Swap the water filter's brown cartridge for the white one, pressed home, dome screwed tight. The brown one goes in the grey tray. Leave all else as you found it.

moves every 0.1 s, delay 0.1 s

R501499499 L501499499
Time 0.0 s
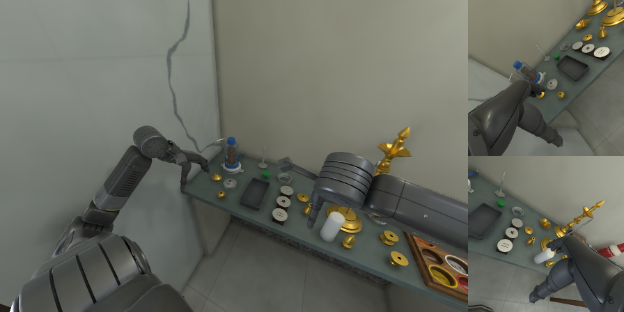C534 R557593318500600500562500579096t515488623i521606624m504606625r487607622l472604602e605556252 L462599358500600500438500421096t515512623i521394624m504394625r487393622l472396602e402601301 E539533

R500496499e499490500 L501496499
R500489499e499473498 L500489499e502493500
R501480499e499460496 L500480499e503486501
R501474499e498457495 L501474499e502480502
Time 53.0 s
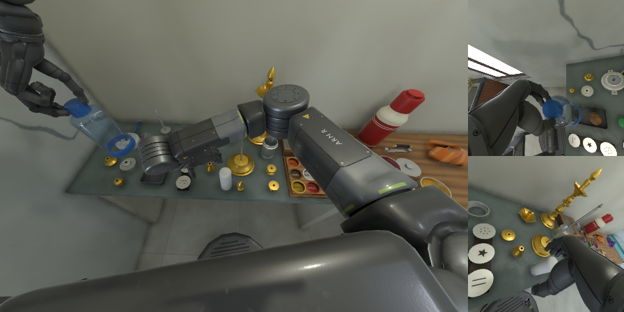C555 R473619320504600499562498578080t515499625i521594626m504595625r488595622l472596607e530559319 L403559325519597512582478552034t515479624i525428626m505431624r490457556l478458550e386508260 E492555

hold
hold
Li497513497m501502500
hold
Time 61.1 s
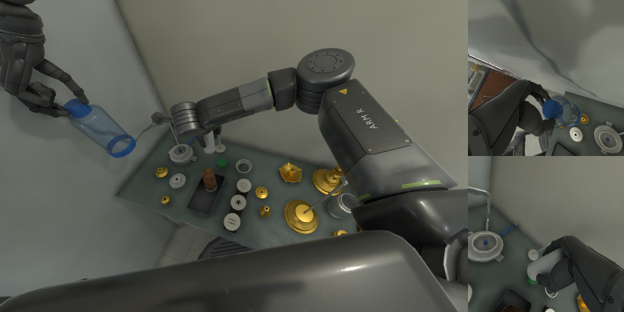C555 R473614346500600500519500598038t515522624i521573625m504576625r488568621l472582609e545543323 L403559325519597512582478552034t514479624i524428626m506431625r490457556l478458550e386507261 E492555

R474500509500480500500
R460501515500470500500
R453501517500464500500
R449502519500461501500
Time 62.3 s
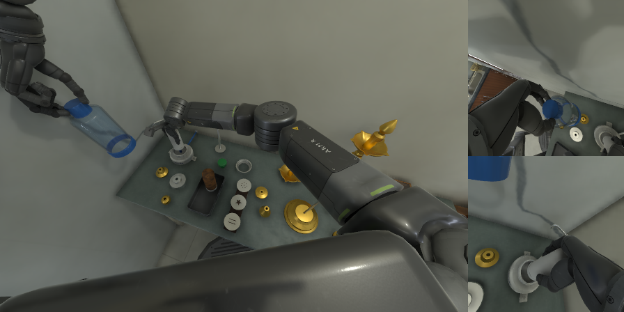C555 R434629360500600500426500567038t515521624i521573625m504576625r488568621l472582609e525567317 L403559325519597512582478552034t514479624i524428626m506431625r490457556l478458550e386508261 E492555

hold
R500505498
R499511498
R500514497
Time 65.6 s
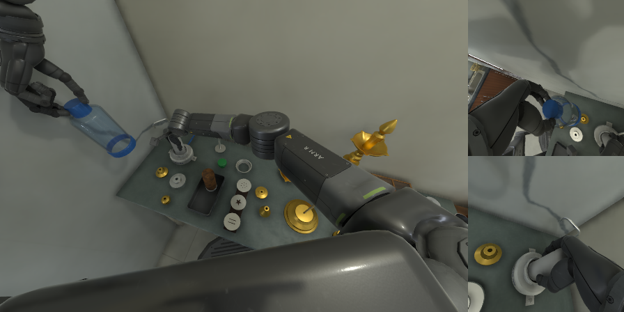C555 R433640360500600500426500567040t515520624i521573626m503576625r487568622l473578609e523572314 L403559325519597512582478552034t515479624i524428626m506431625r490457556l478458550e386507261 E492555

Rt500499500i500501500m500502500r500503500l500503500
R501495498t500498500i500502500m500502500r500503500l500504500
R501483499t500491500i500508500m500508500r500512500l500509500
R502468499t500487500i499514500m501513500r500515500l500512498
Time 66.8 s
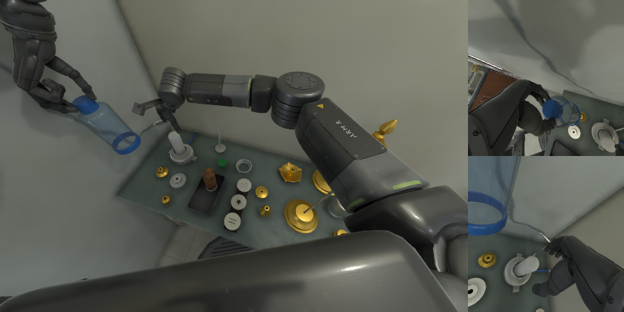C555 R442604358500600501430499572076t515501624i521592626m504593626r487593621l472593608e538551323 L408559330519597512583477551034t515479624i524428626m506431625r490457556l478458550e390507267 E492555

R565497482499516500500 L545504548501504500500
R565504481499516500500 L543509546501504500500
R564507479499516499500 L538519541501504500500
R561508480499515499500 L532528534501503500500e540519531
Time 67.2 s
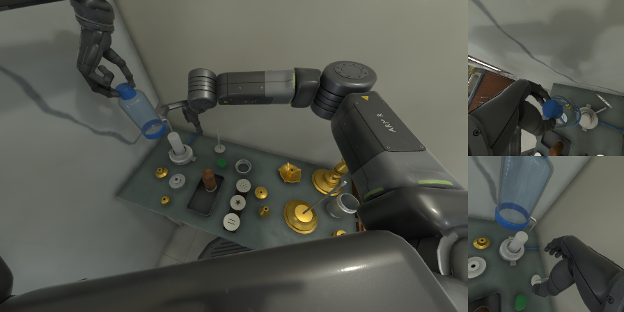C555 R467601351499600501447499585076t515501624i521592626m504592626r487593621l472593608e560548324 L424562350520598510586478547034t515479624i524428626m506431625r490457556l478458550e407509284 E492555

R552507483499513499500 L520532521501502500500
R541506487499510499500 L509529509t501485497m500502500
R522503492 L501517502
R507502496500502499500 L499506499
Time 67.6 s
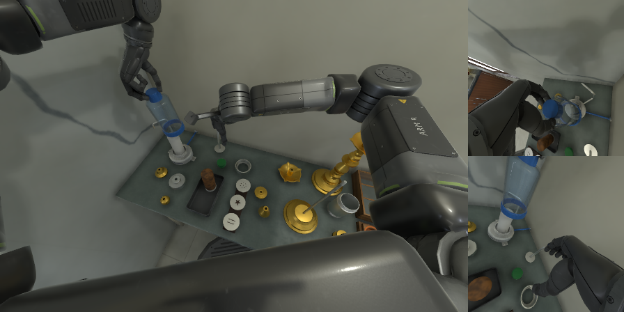C555 R489603344499600500464500593076t515501624i521592626m504592626r487593621l472593608e577549321 L434574360520598510587478544034t515479624i524428626m506431625r490457556l478458550e417516294 E492555

hold
hold
hold
R501499499
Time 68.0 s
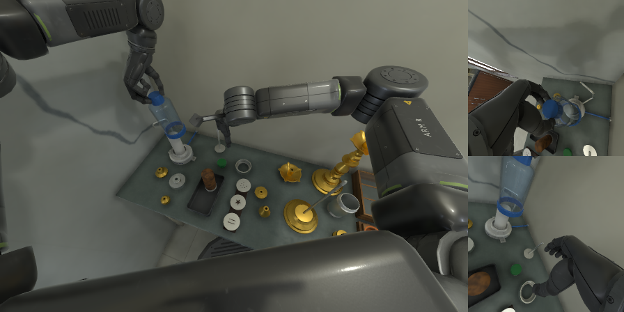C555 R491604344500600500466500594076t515501624i521592626m504592626r487593621l472593608e579549321 L434576361520597510587477544034t514479624i524428626m505431625r490457556l478458550e417517294 E492555

L501501498499500503500
L502506496497500508500
L503516496497500509500
L502527497498500505500
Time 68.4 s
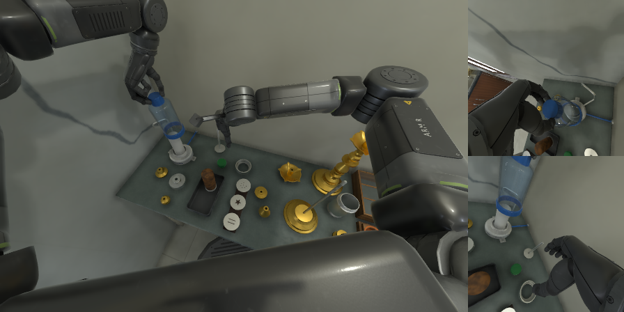C555 R491604344500600500466500594076t515501624i521592626m504592626r487593621l472593608e579549321 L434577360515599508588483544034t514479624i524428626m505431625r490457556l478458550e419517295 E492555

L500535498
L499538499e499517506
L499537499e501516506
L500535498
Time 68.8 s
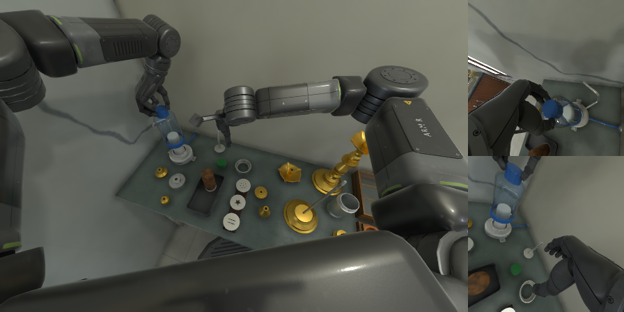C555 R491604344500600500466500594076t515501624i521592626m504592626r487593621l472593608e579549321 L434591360511599506589488545034t514479624i524428626m505431625r490457556l478458550e420524298 E492555

L500530498
L500521499
L501514499e499514503
L500510498e498513503
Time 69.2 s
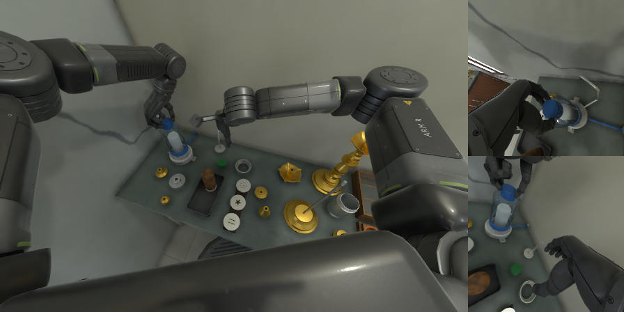C555 R491604344500600500466500594076t515501624i521592626m504592626r487593621l472593608e579549321 L434604360511599506589488544034t514479624i524428626m505431625r490457556l478458550e420530300 E492555

L500507498e498509501
L500502499e500506502
Le501504502
hold
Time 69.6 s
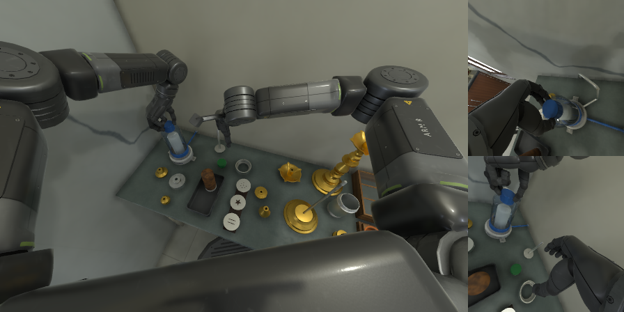C555 R491604344500600500466500594076t515501624i521592626m504592626r487593621l472593608e579549321 L434607360511599506589488544034t514479624i524428626m506431625r490457556l478458550e419533301 E492555

hold
L500500499500512500500
L499500499500525500500
L498500500500541500500e481487489
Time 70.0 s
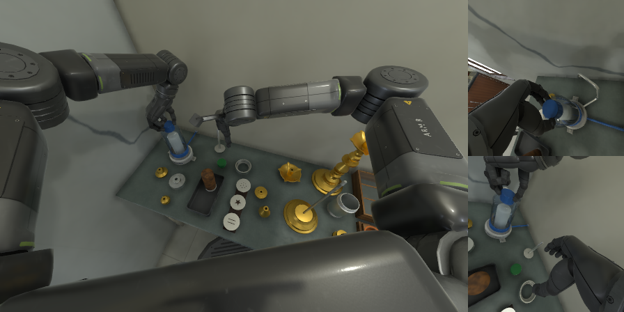C555 R491604344500600500466500594076t515501624i521592626m504592626r487593621l472593608e579549321 L434607360511599506591488539034t515479624i524428626m505431625r490457556l478458550e418533300 E492555

L497500501500553500500
L498500501500560500500e468487481
L499501502500560500500
L499501502500561499500e465496478
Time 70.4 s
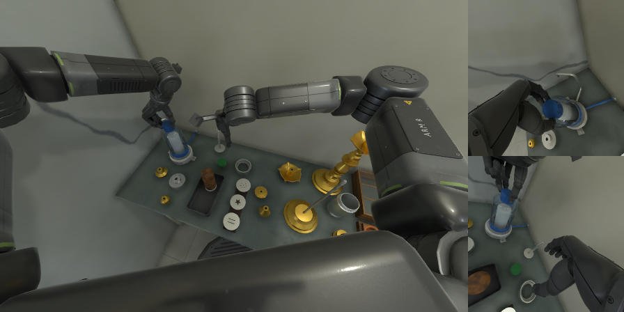C555 R491604344500600500466500594076t515501624i521592626m504592626r487593621l472593608e579549321 L433607360512599497595488473034t515479624i524428626m505431625r490457556l478458550e408528295 E492555

L500500502500560499500
L502500502501557500500
L503501502501554500500e475509482
L503500501500550500500
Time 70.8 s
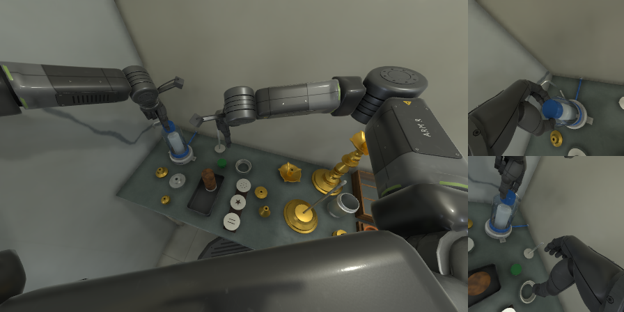C555 R491604344500600500466500594076t515501624i521592626m504592626r487593621l472593608e579549321 L432608361506599489542487410034t514479624i523428626m505431625r490457556l478458550e394528285 E492555

L503500501500545500500
L503501501500542499500
L504500500500541499500
L504500500500542500500e494534501
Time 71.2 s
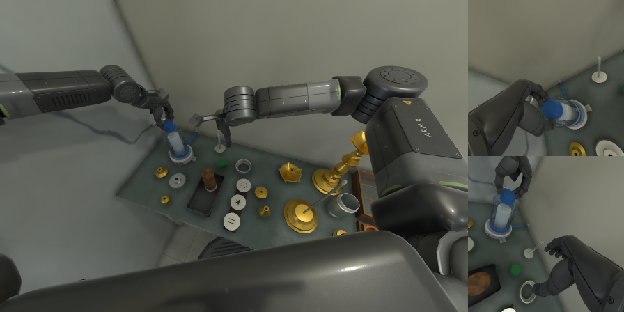C555 R491604344500600500466500594076t515501624i521592626m504592626r487593621l472593608e579549321 L433608362498599488477488403034t514479624i523428626m505431625r490457556l478458550e388534281 E492555

L504501499500542500500
L504501499499544500500
L505501498499546500500
L505501498499551500500
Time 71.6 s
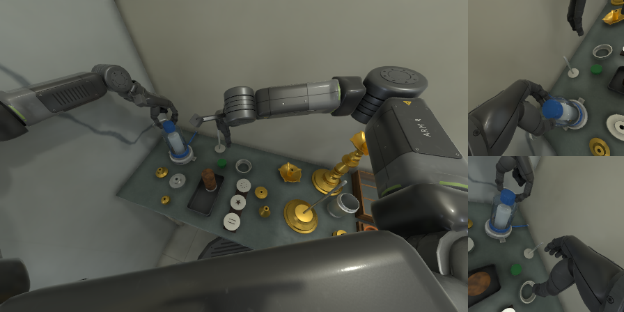C555 R491604344500600500466500594076t515501624i521592626m504592626r487593621l472593608e579549321 L433608363491599492426487434034t515479624i523428626m505431625r490457556l478458550e388546283 E492555

L505501497499555500500e534514528
L505501496499558500500e543507531
L504501495499561500500e553506534
L504501495499560500500e559504531
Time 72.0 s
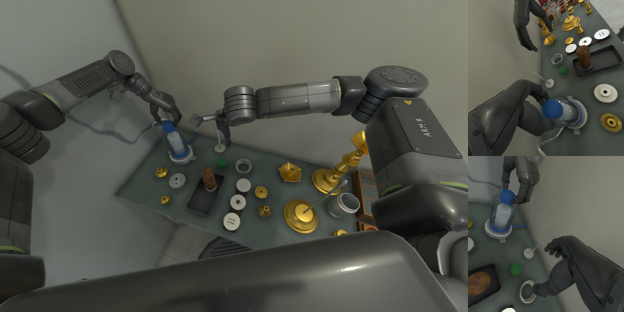C555 R491604344500600500466500594076t515501624i521592626m504592626r487593621l472593608e579549321 L434607363487599501401487504034t515479624i523428625m505431625r490457556l478458550e400550293 E492555

L503501494499560501500e563502528
L502501494499561501500e565501521
L501501494499560501500
L501500494499549501500
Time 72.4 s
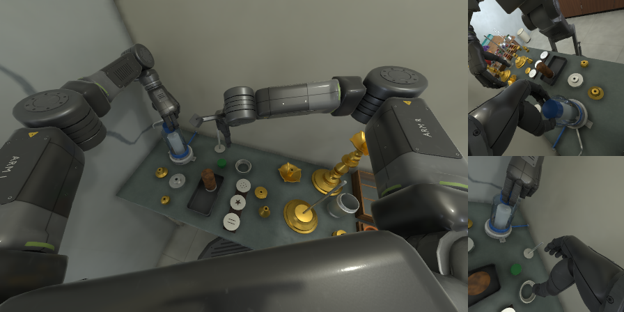C555 R491604344500600500466500594076t515501624i521592626m504592626r487593621l472593608e579549321 L435608362492599510439487578034t515479624i523428625m505431625r490457556l478458550e423552304 E492555

L500500495499528501500
Lt499484496i499513497
hold
hold
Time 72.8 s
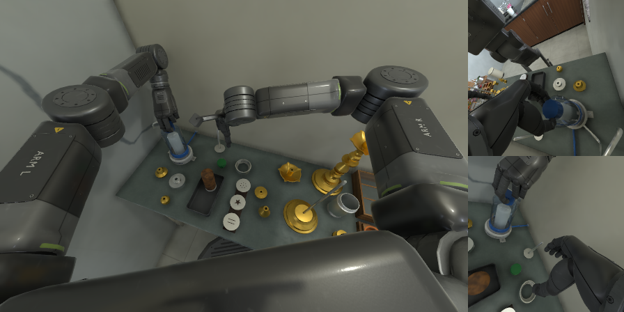C555 R491604344500600500466500594076t515501624i521592626m504592626r487593621l472593608e579549321 L435608361497599512480487597034t515479624i524428625m505432625r490457556l478458550e430551305 E492555

Lt500491499i499507499
L501500498500498501500t501499500i499500500m500501500
L501500498500495501500t501501500i500499500m500499500
L501500499500488500500t501501500i500498500m500498500
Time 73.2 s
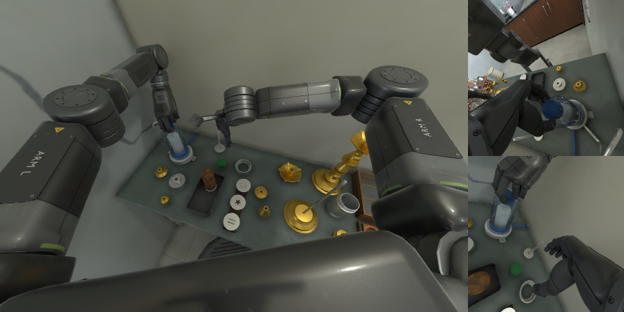C555 R491604344500600500466500594076t515501624i521592626m504592626r487593621l472593608e579549321 L435608361497599512479487597035t514480624i524428626m506432625r490457556l478458550e430551305 E492555

L500500500501469500500t501502500i500498500m500497500
L500500501501451501500t500502500i500497500m500497500
L498499501501440501500t500505500i500495500m500492500r500501502l500501501e449499485
L498498501501438500500r500502506l501502505
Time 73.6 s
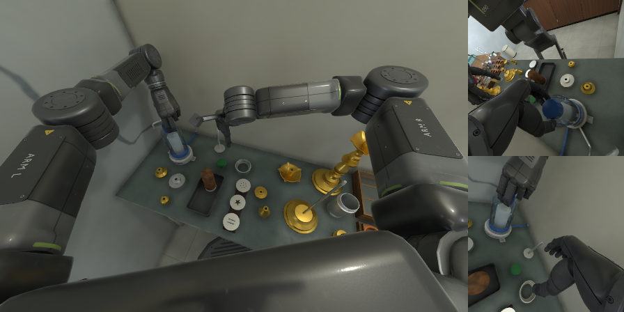C555 R491604344500600500466500594076t515501624i521592626m504592626r487593621l472593608e579549321 L435609362491599511443486581041t515482624i524425626m506429625r490457556l478458550e423552304 E492555

L497497501501437500500t500502500r500501504l500502504e442496473
L498499501501438501500m501498500r500503504l501501506
L498498501500440501500r500502504e457492472
L499498500500442500500l501501504
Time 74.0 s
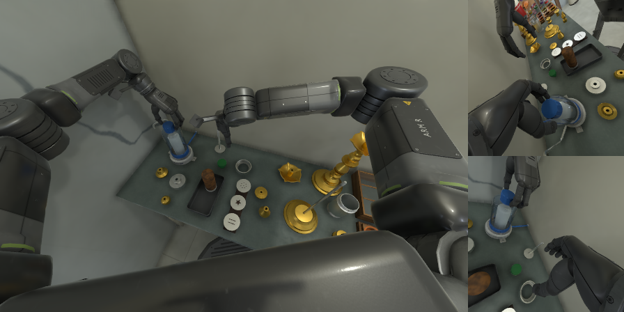C555 R491605344500600500466500594076t515501624i521592626m504592626r487593621l472593608e579549321 L434609363484599500402484507050t515486624i524421626m506422625r490459561l478460556e401551294 E492555

L499498500501446500500l500500502e474482479
L498499499501450500500r500500502l500500501
L498499499500453500500e491476490
L498499499499454500500r500499501
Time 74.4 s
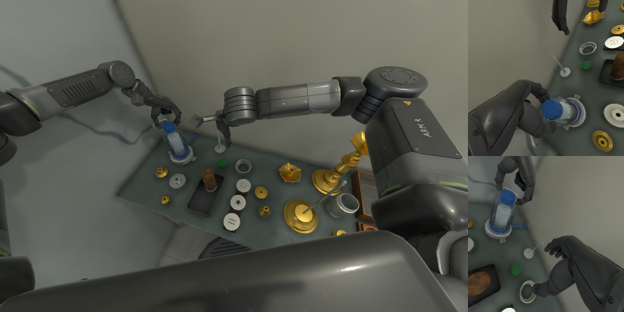C555 R491605344500600500466500594076t515501624i521592626m504592626r487593621l472593608e579549321 L433609363487599489426483435050t515486624i524421626m507421625r490461565l479461559e390545285 E492555

L499498499499454500500
L499498498499453500500
L500499497499453500500e507490504
L499499497499452500500e506506507
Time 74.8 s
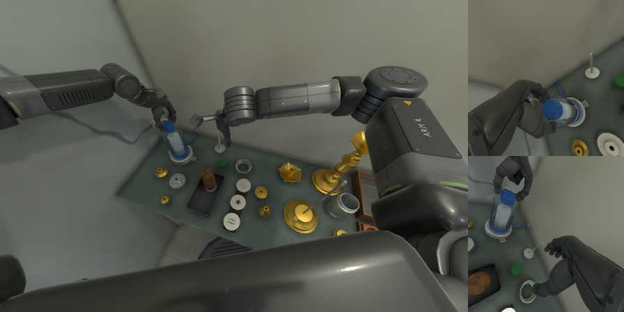C555 R491604344500600500466500594076t515501624i521592626m504592626r487593621l472593608e579549321 L432609363497598482482482403050t515486624i524421626m507421625r491460565l479461559e389535283 E492555

L499500497499447500500
L499500497499442500500
L500499497499438500500
L501499497499438499500
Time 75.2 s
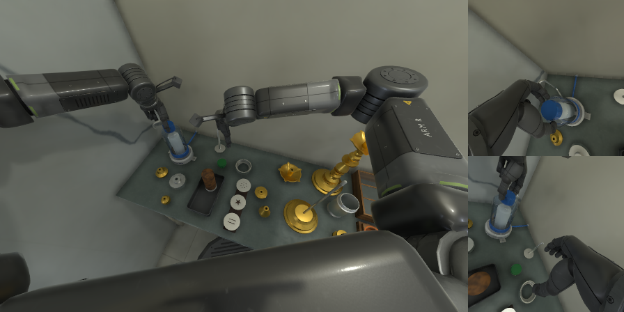C555 R491604344500600500466500594076t515501624i521592626m504592626r487593621l472593608e579549321 L432609362511598484553480417050t515486624i524421626m507421625r491460565l479461559e394536287 E492555

L502499496499438499500e530504521
L503499496499438499500t500499500e531504519
L503499496499438499500e532504518
L503500496499440499500e529506515
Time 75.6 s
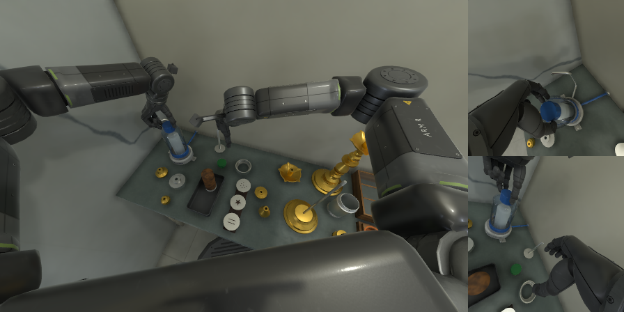C555 R491604344500600500466500594076t515501624i521592626m504592626r487593621l472593608e579549321 L433609361521598498597479489050t515486624i524421626m507421625r491460565l479461559e405537295 E492555

L503499498500462499500
L502499498500485500500
L500499498
hold
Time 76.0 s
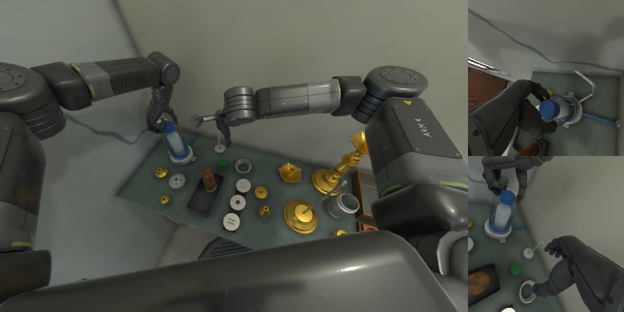C555 R491604344500600500466500594076t515501624i521592626m504592626r487593621l472593608e579549321 L434610361520598510587478544049t515485624i524421626m507421625r491460565l479461559e412539299 E492555

Lt500498500i500503500m500502500
Lt500495500i500505500m500505500
L500499500500501500500i500506500
Lt500496500i500506500m500505500
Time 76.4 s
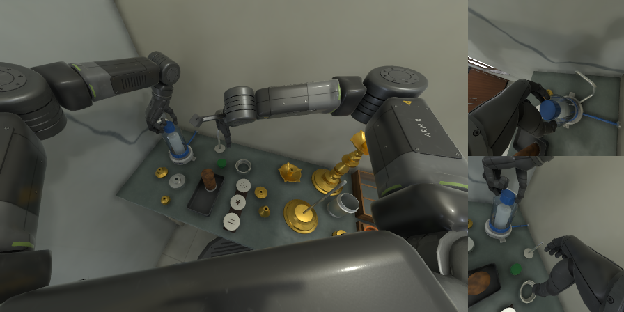C555 R491604344500600500466500594076t515501624i521592626m504592626r487593621l472593608e579549321 L434609361520598510587478544045t515483624i524423626m507423625r491460565l479461559e412539299 E492555

L500499499500502500500t500496500i500503500m500505500
Li499503499m500502499
L501499499501502500500t501489498i499506498m500504498r500500498l500500498
L501499499501504500500t501483496i499509498m500507497r500500497
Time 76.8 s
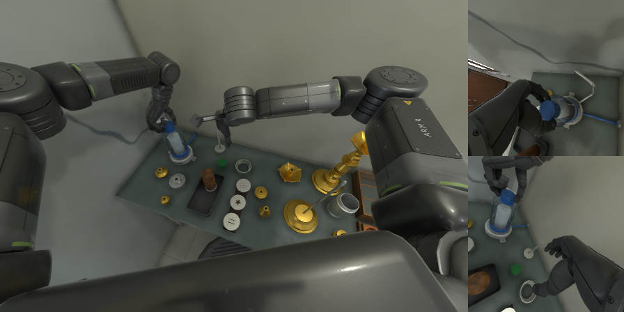C555 R491604344500600500466500594076t515501624i521592626m504592626r487593621l472593608e579549321 L433610361520598509588478542040t515481624i524427626m506427625r491460565l479461559e412539299 E492555

L500499499500509500500l501500497
L500499500500527500500t500484496i499510498m500508498r500500497
L499499501500547500500t500484497l501499498
L500498501500559500500r499500497l500500498e475492485
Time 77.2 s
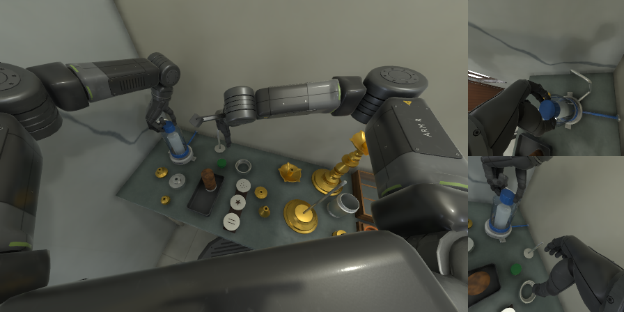C555 R491604344500600500466500594076t515501624i521592626m504592626r487593621l472593608e579549321 L433610361521598506594478525037t516479624i524427625m506427625r491460562l479461556e410538298 E492555

L500498501500562499500
L501499501500561499500r500500497l500500498e474495483
L502499501500561500500
L503499500501560500500r500499498l500499498
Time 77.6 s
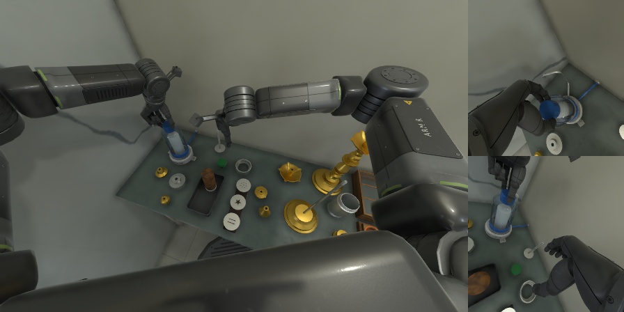C555 R491604344500600500466500594076t515501624i521592626m504592626r487593621l472593608e579549321 L433610361519597487580477445037t516480624i524427625m506427625r490460559l479460554e399536291 E492555

L503499500501559500500e479508485
L503499499500556500500
L503499499500552500500r500499499l500499499
L503499499500550500500
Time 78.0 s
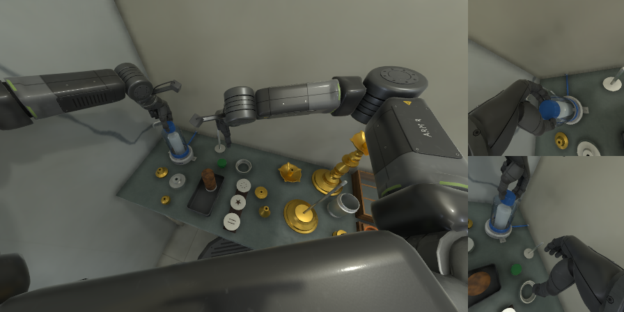C555 R491604344500600500466500594076t515501624i521592626m504592626r487593621l472593608e579549321 L434610362502597478512478403037t515479624i524427625m506427625r490459557l478459552e391538285 E492555

L503499498500549500500e498513500
L503499498500550500500t500484496r499499499
L503499497500551500500
L502499497500552500500
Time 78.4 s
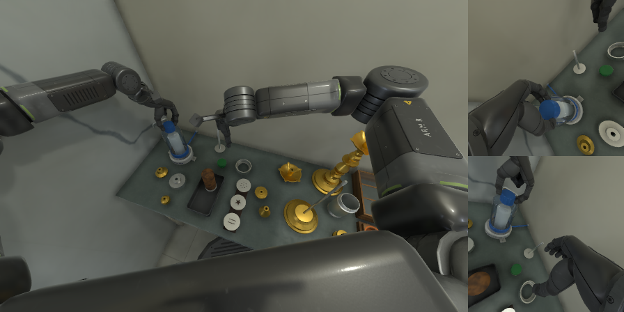C555 R491604344500600500466500594076t515501624i521592626m504592626r487593621l472593608e579549321 L434610362487597482445478419037t515479624i524427625m506427625r490458556l478458551e389544284 E492555

L502499497500555500500
L502499497500558500500
L501499496500559501500
L501499496500561501500e536503522
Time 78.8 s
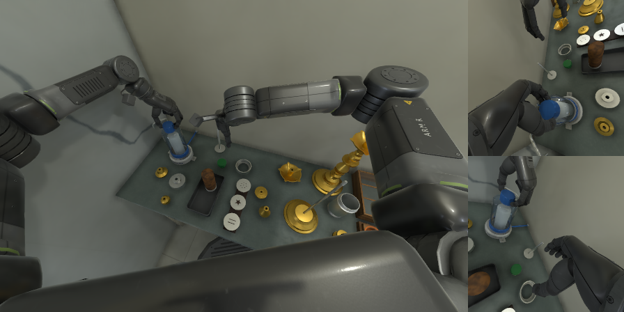C555 R491604344500600500466500594076t515501624i521592626m504592626r487593621l472593608e579549321 L434610362479598496404478481037t515479624i524427625m506427625r490458556l478458551e396551290 E492555

L500499496500562501500e539499522
L500499496500562500500e539499520
L499499496500562501500e536499516
L499498497501561501500e529496512
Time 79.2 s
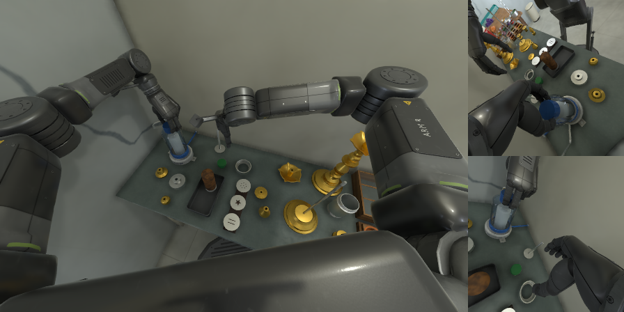C555 R491604344500600500466500594076t515501624i521592626m504592626r487593621l472593608e579549321 L434610361483598514424478562037t515480624i524428625m506427625r490458556l478458551e410552298 E492555

L499498498500550501500i499508499r500499500
L499498498500527500500
L500498498500509500500
hold
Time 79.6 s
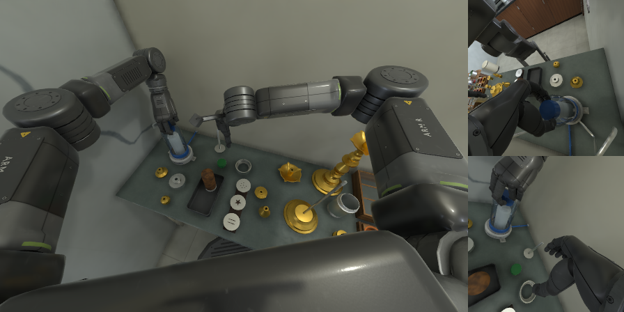C555 R491604344500600500466500594076t515501624i521592626m504592626r487593621l472593608e579549321 L434610361496598521479478595037t515480624i524428625m507428625r490457556l478458551e417551302 E492555

hold
L500498499501499501500t499490498i499505499m500504499
L500498499501498501500t500499500i500501500m500501500
L500498499501495500500t500501500i500499500m500499500
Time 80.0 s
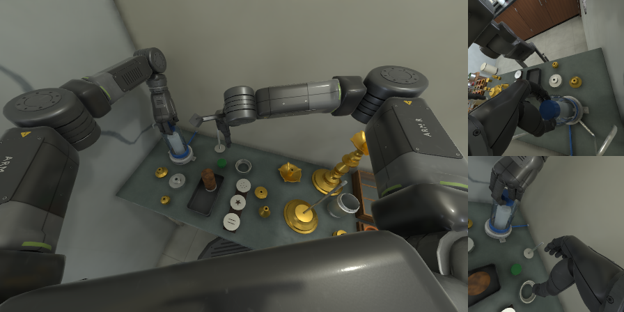C555 R491604344500600500466500594076t515501624i521592626m504592626r487593621l472593608e579549321 L434610361495598522480478595038t515480624i524427625m507427625r490457556l478458551e418551302 E492555

L501498499500489500500t500502500i500499500m500499500
L501499500500470500500t500502500i500498500m500498500
L502500500501451500500t500502500i500497500m500498500e482503494
L501500500501441500500t500503500i500496500m500497500
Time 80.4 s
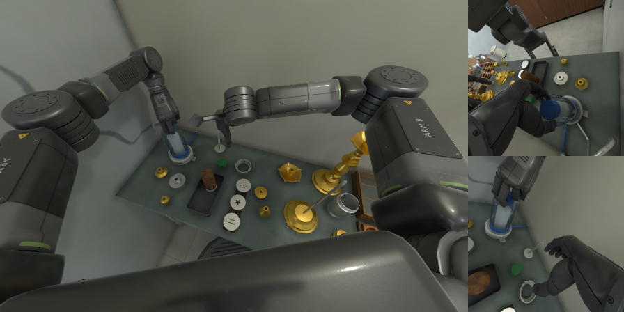C555 R491604344500600500466500594076t515501624i521592626m504592626r487593621l472593608e579549321 L434610361489597519452478585043t515483624i524425626m507425625r490457556l478458551e416551301 E492555

L500499500500438500500r500501501l500501501
L500498500500438499500m500498500r500500503l500501504e464499480
L500499500500439499500r500501504l500501503
L499498501501440499500m500499500l501502503
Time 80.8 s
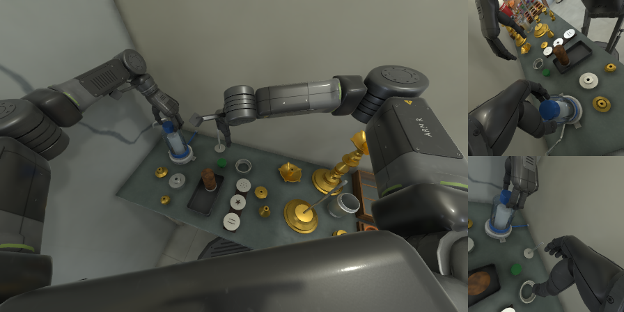C555 R491604344500600500466500594076t515501624i521592626m504592626r487593621l472593608e579549321 L434610361478597504404477516048t515485624i524421625m507422625r490458558l478459554e403552295 E492555

Re500501501 L499499501501441500500i499500500r500503504l501502503e472492479
L500498500500444500500r500502504l501501503
L500499500500446499500
L500499500501449499500r500500502l501500502e489484489
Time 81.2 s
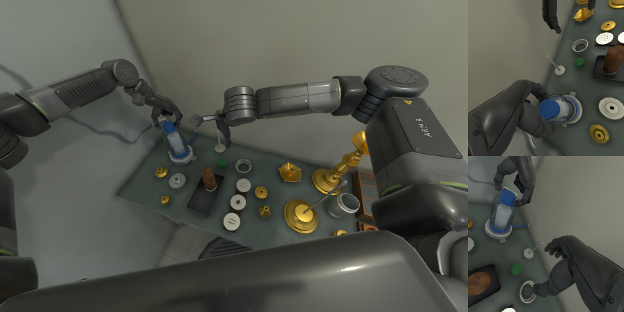C555 R491604344500600500466500594076t515501624i521592626m504592626r487593621l472593608e579549321 L434610362482597486423477440049t515485624i523421625m507422625r490460563l479461557e392548287 E492555

L499499500500450500500r500500502
L499498499500450500500
L500499499500450500500
L500499499500449500500
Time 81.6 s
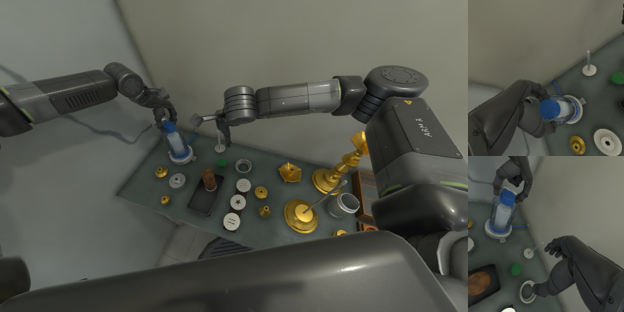C555 R491604344500600500466500594076t515501624i521592626m504592626r487593621l472593608e579549321 L433610361496597478482478404049t515485624i523421625m507422625r490460565l479462559e389542284 E492555

L499499499500446500500e511497509
L499498498500442500500
L500499498500439500500
L500498498500438500500
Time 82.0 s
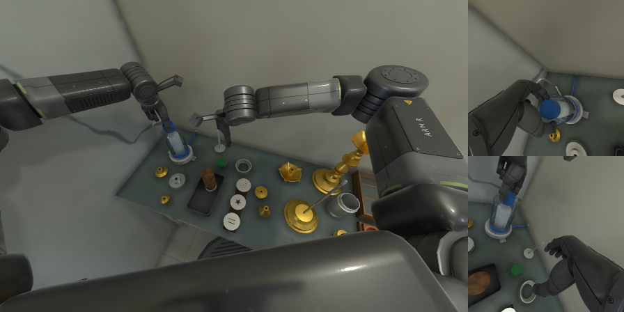C555 R491604344500600500466500594076t515501624i521592626m504592626r487593621l472593608e579549321 L433609361513597481555477420049t515485624i523421625m507422625r490460565l479462559e393540287 E492555

L500499497500437500500e528502520
L500499496500438500500e529501519
L501499496500438500500e530502518
L501500496499439500500e529507516
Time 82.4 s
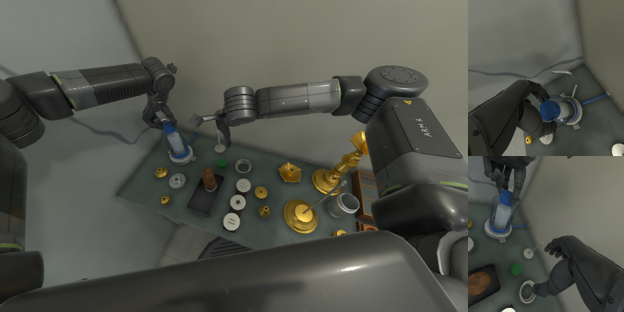C555 R491604344500600500466500594076t515501624i521592626m504592626r487593621l472593608e579549321 L433610361522597499597478493049t515485624i523421625m507422625r490460565l479462559e403541294 E492555

L502499497499453500500e523507512
L501499498500478500500
hold
hold
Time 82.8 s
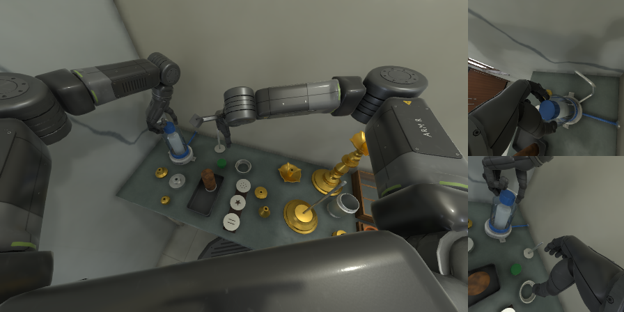C555 R491604344500600500466500594076t515501624i521592626m504592626r487593621l472593608e579549321 L433610361520597510587478544049t515485624i523421625m507422625r490460565l479462559e411543299 E492555

L500499499500500500500
hold
Lt500496500i500503500m500503500
Lt500495500i500505500m500505500
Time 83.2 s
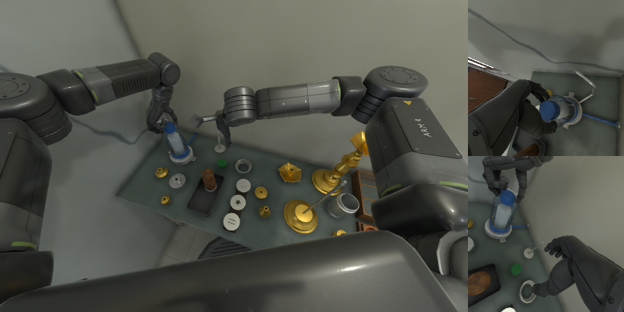C555 R491604344500600500466500594076t515501624i521592626m504592626r487593621l472593608e579549321 L433610361520597510587478544049t515485624i523421625m507422625r490460565l479462559e411543299 E492555

L500499499500501500500t500495500i500505500
Lt500496500i500505500m500505500
L500499498500502500500t500501500i500501500m500505500
Lt500496499i500502499m500501499
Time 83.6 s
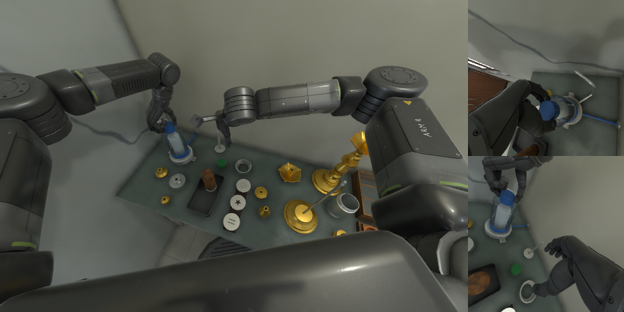C555 R491604344500600500466500594076t515501624i521592626m504592626r487593621l472593608e579549321 L433610361520598510588478543040t515481624i523426626m507427625r490460565l479462559e411543299 E492555

L501499499500502500500t500489498i500505499m500503499r500499498l500499498
L501499500500504500500t501482497i499508499m499506498r500500497l501500497
L500498500501512500500i499508499r500500497l501500497
L499498500501532499500t500484497i499510498m500508498r500500497l501500497
